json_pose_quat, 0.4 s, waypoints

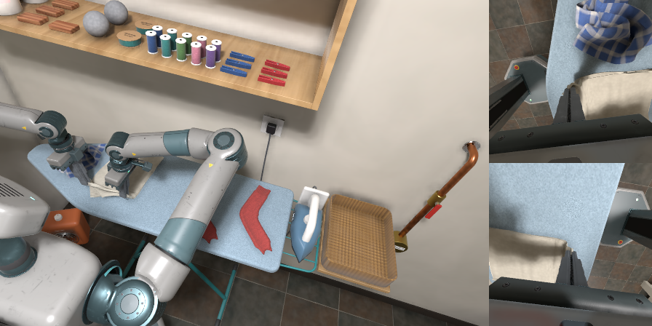R 452 51 934, 1 15 -99, -100 1 -1, 3. L 457 210 936, 0 -16 -99, 100 -2 0, 3. Base. Camera -109 -448 1844, 69 9 -72, 25 -96 11
{"right": {"position": [0.452, 0.051, 0.934], "rotation": [0.057, -0.700, 0.710, 0.052], "gripper": 0.003}, "left": {"position": [0.457, 0.210, 0.936], "rotation": [0.054, 0.712, 0.698, -0.057], "gripper": 0.003}, "base": [0.000, 0.000, 0.000]}

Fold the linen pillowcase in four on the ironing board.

{"right": {"position": [0.432, 0.051, 0.901], "rotation": [0.057, -0.700, 0.710, 0.053], "gripper": 0.001}, "left": {"position": [0.437, 0.210, 0.902], "rotation": [0.053, 0.712, 0.697, -0.058], "gripper": 0.005}}
